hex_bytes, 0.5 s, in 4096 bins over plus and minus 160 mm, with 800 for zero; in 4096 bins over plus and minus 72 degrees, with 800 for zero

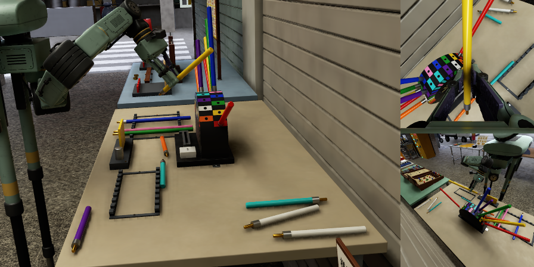R -92 273 1442, 56 80 -19, -61 25 -75, 14. Base. Camera 1351, -1 30 95, 100 4 0

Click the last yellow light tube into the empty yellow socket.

CDE793C5785C9EE9D4FFF800800800
